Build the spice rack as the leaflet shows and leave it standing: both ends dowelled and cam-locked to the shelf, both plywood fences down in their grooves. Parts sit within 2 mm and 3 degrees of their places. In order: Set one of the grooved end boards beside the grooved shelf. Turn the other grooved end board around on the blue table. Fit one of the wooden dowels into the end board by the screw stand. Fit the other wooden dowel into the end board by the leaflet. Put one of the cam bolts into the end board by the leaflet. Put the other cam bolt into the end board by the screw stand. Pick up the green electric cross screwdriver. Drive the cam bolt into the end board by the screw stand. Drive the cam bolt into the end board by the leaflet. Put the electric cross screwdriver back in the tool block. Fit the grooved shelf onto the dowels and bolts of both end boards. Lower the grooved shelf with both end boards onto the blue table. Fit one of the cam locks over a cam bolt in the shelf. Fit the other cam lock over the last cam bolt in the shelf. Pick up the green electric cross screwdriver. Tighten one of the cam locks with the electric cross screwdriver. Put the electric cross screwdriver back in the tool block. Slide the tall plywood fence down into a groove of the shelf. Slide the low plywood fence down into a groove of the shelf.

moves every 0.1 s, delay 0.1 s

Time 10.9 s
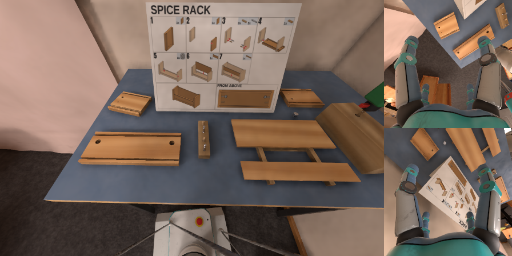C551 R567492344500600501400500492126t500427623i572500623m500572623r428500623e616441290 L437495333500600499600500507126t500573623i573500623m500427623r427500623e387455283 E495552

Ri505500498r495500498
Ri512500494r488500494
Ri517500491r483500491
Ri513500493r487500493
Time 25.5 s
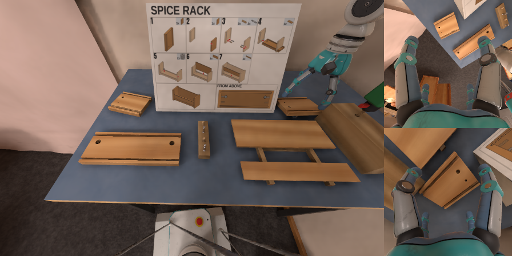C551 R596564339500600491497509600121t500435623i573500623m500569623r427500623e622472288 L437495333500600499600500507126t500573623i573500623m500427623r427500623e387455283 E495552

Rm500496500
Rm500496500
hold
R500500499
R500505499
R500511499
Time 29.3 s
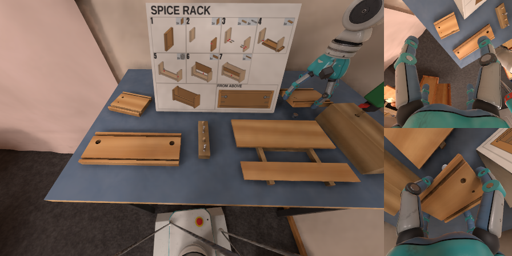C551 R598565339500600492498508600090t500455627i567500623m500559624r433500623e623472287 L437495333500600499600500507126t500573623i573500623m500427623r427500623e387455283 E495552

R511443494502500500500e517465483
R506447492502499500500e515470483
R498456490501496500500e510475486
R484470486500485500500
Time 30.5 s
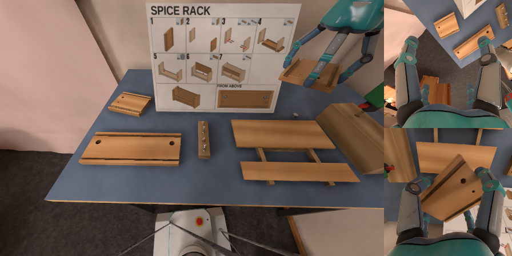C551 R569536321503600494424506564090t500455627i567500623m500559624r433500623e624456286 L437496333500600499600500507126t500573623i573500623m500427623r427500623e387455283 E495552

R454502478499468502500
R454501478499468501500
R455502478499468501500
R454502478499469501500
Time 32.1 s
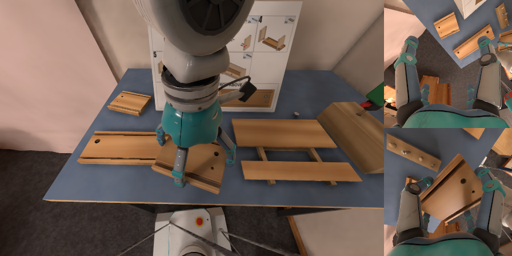C551 R501557280503600496470497405090t500455627i567500623m500559624r433500623e562476306 L437494333500600499600500507126t500573623i573500623m500427623r427500623e387455283 E495552

R497523481499485503500e489514494
R499513489499491501500e494511496
R500504496
hold
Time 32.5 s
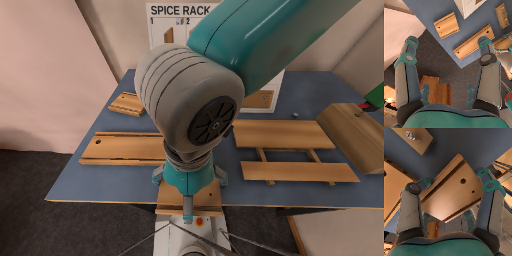C551 R500570271500600495496495400090t500455627i567500623m500559624r433500623e557484304 L437496333500600499600500507126t500573623i573500623m500427623r427500623e387455283 E495552

R500498499500500500500
hold
hold
hold
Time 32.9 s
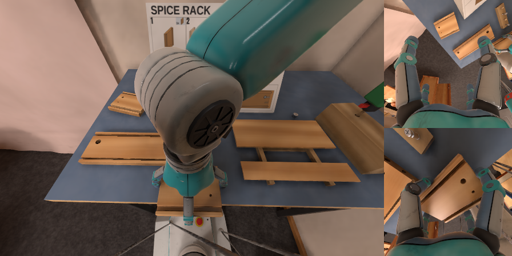C551 R500570271500600495497495400090t500455627i567500623m500559624r433500623e557484304 L437495333500600499600500507126t500573623i573500623m500427623r427500623e387455283 E495552

R500501502
R500504505500500501500
R500506505
R500508504
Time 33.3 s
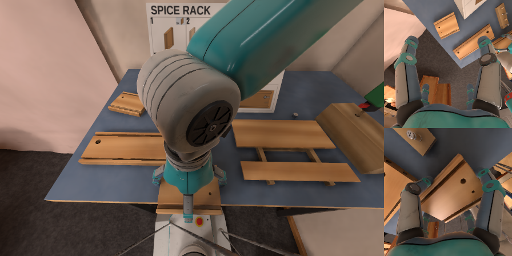C551 R499571272500600495497495400090t500455627i567500623m500559624r433500623e557485304 L437495333500600499600500507126t500573623i573500623m500427623r427500623e387455283 E495552

R499508502
R500508500
R500506499501500500500
R500503499
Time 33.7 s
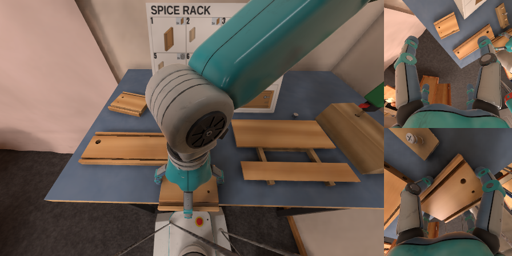C551 R499575273499600495497495400090t500455627i567500623m500559624r433500623e557487303 L437495333500600499600500507126t500573623i573500623m500427623r427500623e387455283 E495552

R500502499
R500501499
hold
Rm500480501
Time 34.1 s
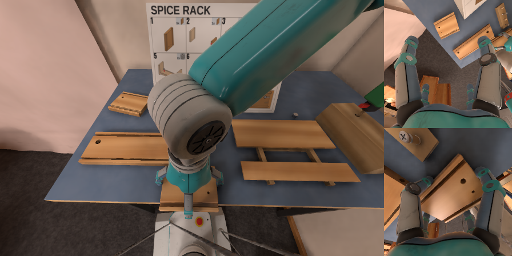C551 R499577273499600496497496400090t500455627i567500623m500559624r433500623e557489302 L437495333500600499600500507126t500573623i573500623m500427623r427500623e387455283 E495552

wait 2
Rt500488497i502500501m500505500r498500501
Rt500485495i500500501r500500501
Rt500486495i498500502r502500502
Rt500485495i502500501m500505500r498500501
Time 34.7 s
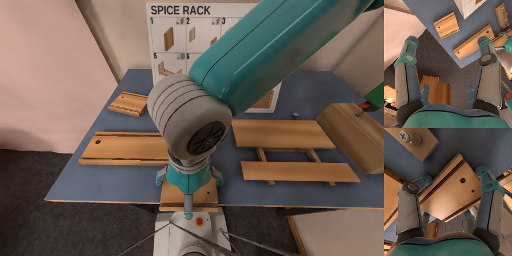C551 R499577273499600496497496400100t500449625i569500623m500562624r431500623e557489302 L437495333500600499600500507126t500573623i573500623m500427623r427500623e387455283 E495552

Rt500495499i504500500m500502500r496500500
Rt500499501i506500498m500499500r493500498
Rt500503502i505500498m500499500
Rr497500499
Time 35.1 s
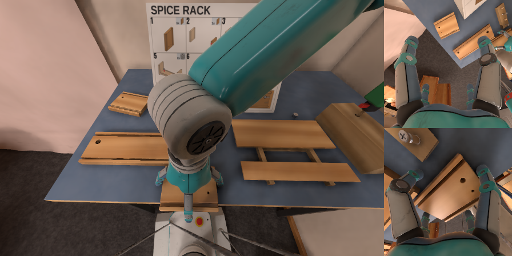C551 R499577273499600496497496400114t500438622i572500623m500566624r428500623e557489302 L437495333500600499600500507126t500573623i573500623m500427623r427500623e387455283 E495552

Rm500501499
Rm500501499
Rm500501499r501500500
Rt500501500
hold
Li504500498r496500498
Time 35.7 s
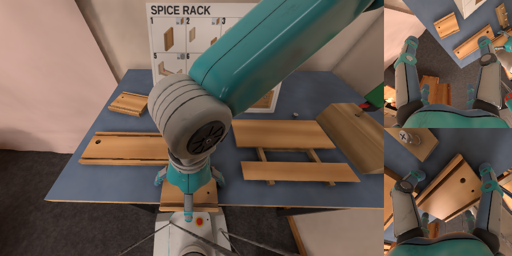C551 R499577273499600496497496400112t500440623i575500622m500566623r426500622e557489302 L437495333500600499600500507126t500573623i573500623m500427623r427500623e387455283 E495552

Li511500494r489500494
Li516500491r484500491
Li519500488r481500488
hold
Li509500493r491500493
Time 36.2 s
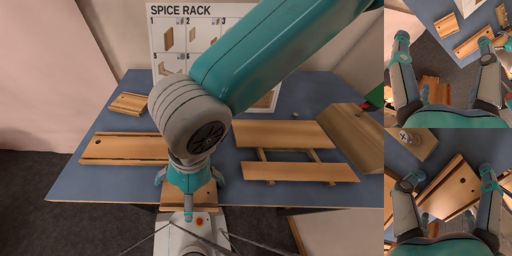C551 R499577273499600496497496400111t500441623i575500622m500566623r425500622e557489302 L437495333500600499600500507126t500573623i587500616m500427623r413500616e387455283 E495552

hold
hold
R500495499t500499500i493500501m500496500r506500501 L501516502500491500500t500496500m500504500
R500488500t500506500i486500501m500488500r514500501 L502534506500481500500t500495500m500505500
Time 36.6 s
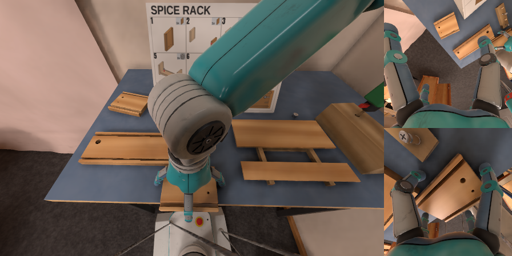C551 R499577273499600496497496400111t500441623i575500622m500566623r425500622e557489302 L437495333500600499600500507126t500573623i595500609m500427623r405500609e387455283 E495552

R500475501i486500501 L502546509500475500500m500505500
R499463502500502500500t500506500i488500500m500489500r511500500 L502553510500472500500t500496500m500504500
R495459510500511501500i489500500m500489500r511500500 L503555510501471500500t500496500m500504500
R492463520499522502500t500502500i489500500m500488500r511500500 L503556510501470500500t500497500m500501500
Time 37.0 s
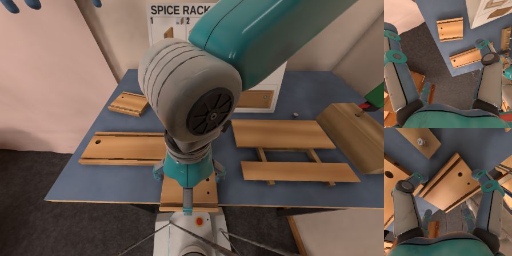C551 R499567274499600496496496400095t500446623i560500623m500554623r439500623e558482305 L438515337500600499591501541121t500567623i596500609m500433623r404500609e389464284 E495552

R496478532501527503500t500503500i488500500m500488500r511500500 L503556510501470500500t500491502i499500501m500515502r501500501
R504495541504528502500t500505500i488500500m500488500r511500500 L503556510501470500500t500499500i501500500m500501500r499500500
R516506540504530499500t500507500i488500500m500488500r511500500 L503556510500470500500t500490502i498500502m500518502r502500502
R526510535501529496500t500508500i488500500m500488500r511500500 L503553509500471500500t500503499i501500500m500494499r499500500
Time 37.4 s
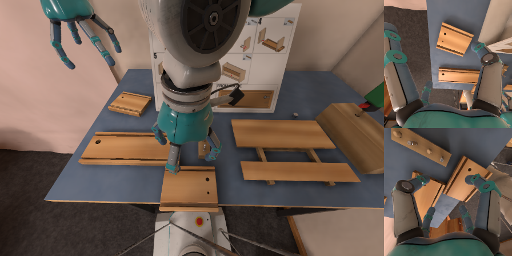C551 R498558287494600499460497408078t500450623i547500623m500541623r452500623e565477307 L439540341500600499563500577105t500560624i596500609m500442625r404500609e394478286 E495552

R526509526499524496500t500508500i488500500m500488500r512500500 L503541507501477500500
R521506516498518497500t500510500i488500500m500487500r512500500 L502528504501485500500m500490498
R511502507499510498500t500512500i488500500m500487500r513500500 L500514502501492500500
Rt500512500i487500500m500492500r513500500 L500505500501496500500
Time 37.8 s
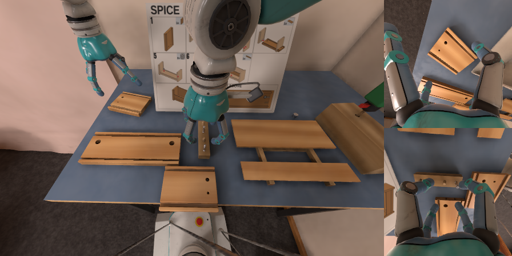C551 R508562299499600500429499429055t500460623i534500623m500528624r465500624e575479306 L440559345500600499533501594111t500563624i596500609m500438624r404500609e401488286 E495552

R500498499t500512500i487500500m500494500r513500500
Rt500512500i494500500m500496500r509500500
Rt500512500i494500499r507500499
Rt500503499i493500498m500493498r507500498
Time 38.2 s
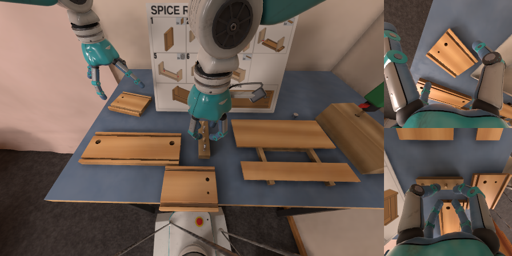C551 R509562300500600500427500431031t500474623i521500624m500519624r478500624e575479306 L440561345500600500529500596114t500563623i596500608m500436623r404500608e402489286 E495552

R500499499t500510495i480500491m500482491r520500491
Rt500503499i496500498m500496498r504500498
Rt500512495i487500492m500486492r514500492
Rt500497503i509500504m500509504r491500504
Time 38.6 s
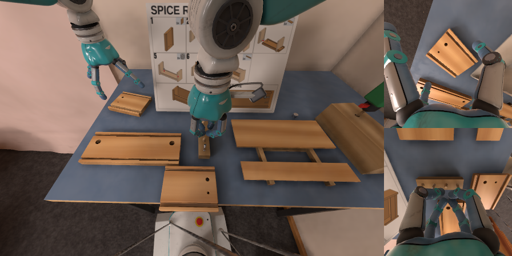C551 R509562300500600500428500431010t500484620i509500619m500508619r491500619e575479306 L440561345500600500530500596114t500563623i596500608m500436623r404500608e402489286 E495552

Rt500501500i499500500m500499500r501500500 L500501500
Rt500495504i509500505m500510504r491500505 L500511500
Rt500498502 L500522499
L499530500
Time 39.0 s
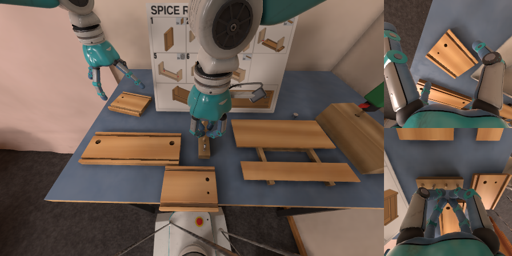C551 R509562300500600500428500431012t500485622i511500620m500510621r489500621e575479306 L440563345500600500530500595114t500563623i596500608m500436623r404500608e403490286 E495552

Rr497500501 L499533500500499500500
L500526499
L500516499500500500500
L500508500
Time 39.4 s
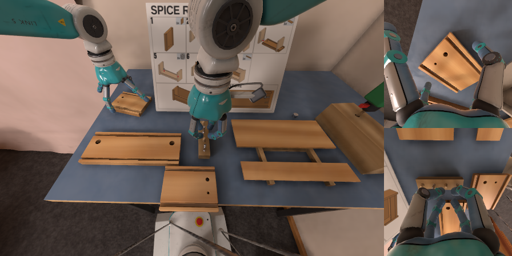C551 R509562300500600500428500431021t500483623i517500623m500517623r483500623e575479306 L440577345500600500529500596114t500563623i596500608m500436623r404500608e408496286 E495552

L500505499
L500502499
hold
hold
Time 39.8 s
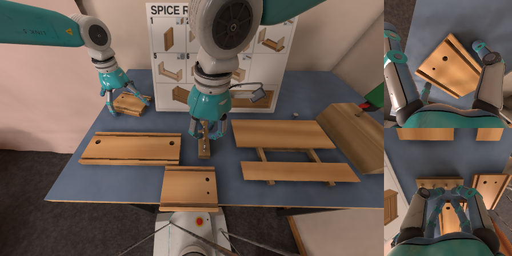C551 R509562300500600500428500431021t500483623i517500623m500517623r483500623e575479306 L440580345500600500529500596114t500563623i596500608m500436623r404500608e410498286 E495552

Lt500495500m500504500
hold
Lt500495500m500504500
Lm500504500
Lm500505500
Lt500499500
Lt500498500m500505500
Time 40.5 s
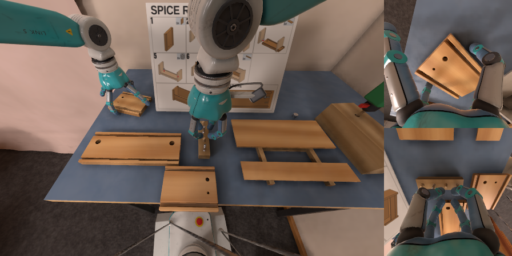C551 R509562300500600500428500431021t500483623i517500623m500517623r483500623e575479306 L440580346500600500529500596102t500558623i596500608m500443623r404500608e410498286 E495552

Lt500497500m500505500
Lt500497500m500505500
Lt500497500m500501500
Lt500497500m500499500
Lt500501500m500501500
Lt500489500i498500502m500519499r502500502
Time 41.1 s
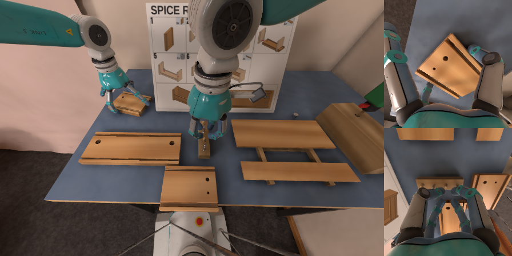C551 R509562300500600500428500431021t500483623i517500623m500517623r483500623e575479306 L440580346500600500529500596095t500554623i596500608m500446623r404500608e410498286 E495552

Lt500477498i495500504m500536494r505500504
Lt500468494m500546487
Li495500504r505500504
Lt500466493i495500504m500545486r505500504
Li495500504r505500504
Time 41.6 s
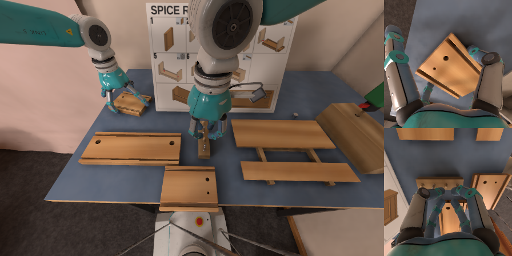C551 R509562300500600500428500431021t500483623i517500623m500517623r483500623e575479306 L440580346500600500529500596089t500553623i592500612m500450623r408500612e410498286 E495552

Li494500504r506500504
L500497499i494500504r506500504
L500493499i494500504
L500486498i494500503r506500504
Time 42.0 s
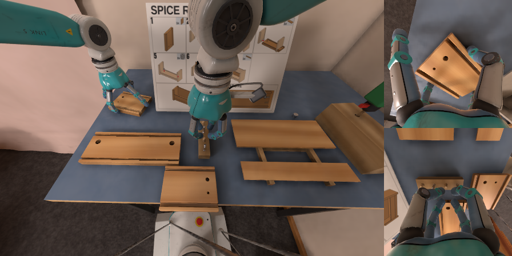C551 R509562300500600500428500431021t500483623i517500623m500517623r483500623e575479306 L440580345500600500529500596089t500552623i586500617m500450623r412500615e410498286 E495552

L498474497500503501500i494500503
L495466494500508501500r506500503
L489475488498518502500i495500502
L483490481496527503500
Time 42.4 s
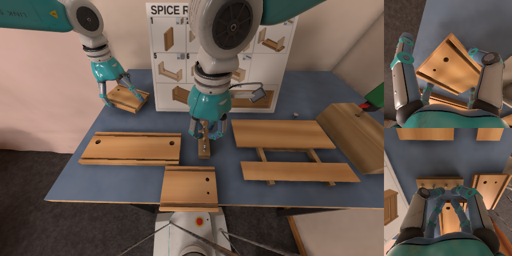C551 R509562300500600500428500431021t500483623i517500623m500517623r483500623e575479306 L439570344499600500534500594089t500552623i579500620m500450623r418500619e404493286 E495552

L480497479496531503500r504500502
L480497478496531504500
L484496479496532504500
L489494481497532503500
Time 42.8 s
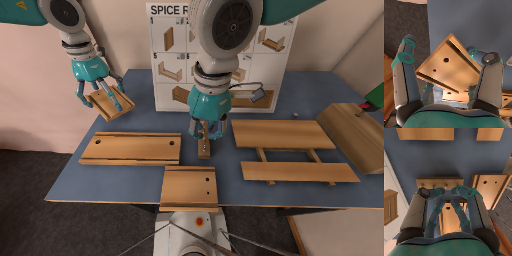C551 R509562300500600500428500431021t500483623i517500623m500517623r483500623e575479306 L431568336493600496571508570089t500552623i576500621m500450623r422500621e395489282 E495552

L494492483498531501500
L499491484499531500500
L505488485501532498500
L510486487501532497500
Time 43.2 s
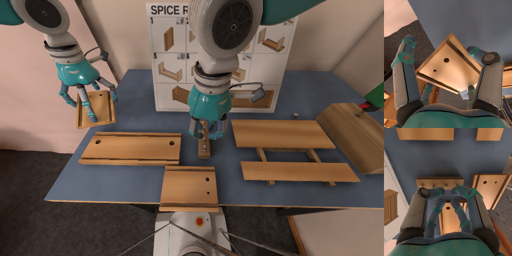C551 R509562300500600500428500431021t500483623i517500623m500517623r483500623e575479306 L427565328489599498595511528089t500552623i575500622m500450623r423500621e388485280 E495552

L514485488501532497500
L517485489501532496500
L517485489501531496500
L517485490501531496500
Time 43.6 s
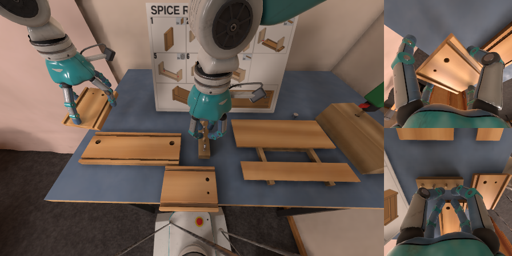C551 R509562300500600500428500431021t500483623i517500623m500517623r483500623e575479306 L433560323495600504598506480089t500552623i575500622m500450623r423500621e383481278 E495552

L517488492501532496500
L517492495501532497500
L517498499500531499500
L517504503499531500500
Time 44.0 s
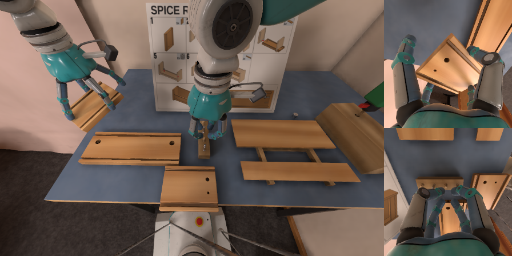C551 R509562300500600500428500431021t500483623i517500623m500517623r483500623e575479306 L441555320503600506577502436089t500552623i575500622m500450623r423500621e382478278 E495552

L517509508499532502500
L517514512499532503500
L517518514498532503500
L516520514498531503500
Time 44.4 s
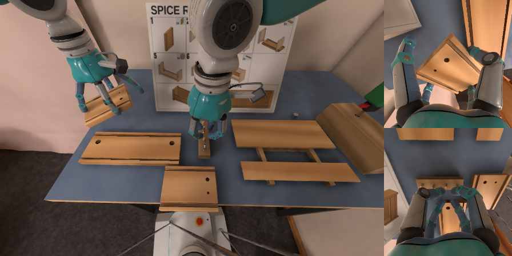C551 R509562300500600500428500431021t500483623i517500623m500517623r483500623e575479306 L448560324503600503539502408089t500552623i575500622m500450623r423500621e390481283 E495552

L513522512499525503500
L510525509499519502500
L505526504500511501500
L501523500
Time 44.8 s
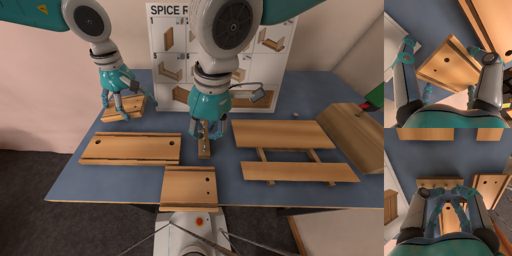C551 R509562300500600500428500431021t500483623i517500623m500517623r483500623e575479306 L454571329500600500501500400089t500552623i575500622m500450623r423500621e403487288 E495552

L499516499
L500508499
L500506499
L499506499
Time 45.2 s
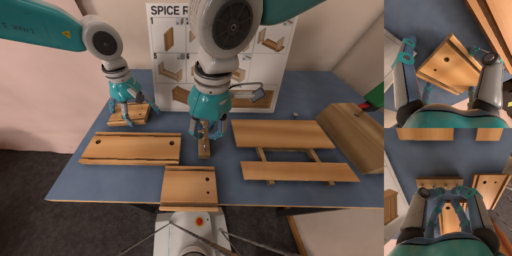C551 R509562300500600500428500431021t500483623i517500623m500517623r483500623e575479306 L454578330499600500497500400089t500552623i575500622m500450623r421500620e406491288 E495552

hold
hold
hold
L500499500500500500500
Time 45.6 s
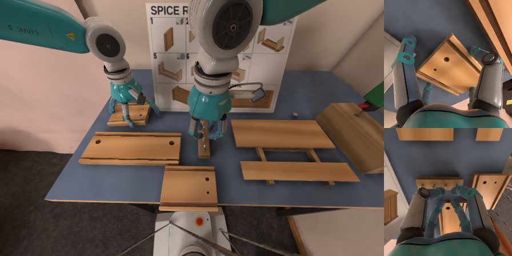C551 R509562300500600500428500431021t500483623i517500623m500517623r483500623e575479306 L455578330497600500497500400089t500552623i575500622m500450623r419500619e407491288 E495552

hold
hold
hold
L499499499
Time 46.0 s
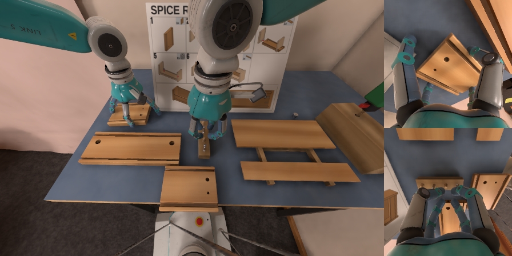C551 R509562300500600500428500431021t500483623i517500623m500517623r483500623e575479306 L455578330496600500498500400089t500552623i575500622m500450623r420500620e407491288 E495552

L500498499500500500500
hold
L500499500
hold
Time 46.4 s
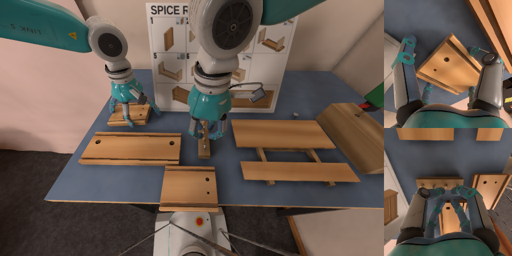C551 R509562300500600500428500431021t500483623i517500623m500517623r483500623e575479306 L455578330495600500497500400089t500552623i575500622m500450623r420500620e408491288 E495552

L500498499500500500500
hold
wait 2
L500499499t500470494m500542488
L499501499500500498500t500486499m500520498r502500501
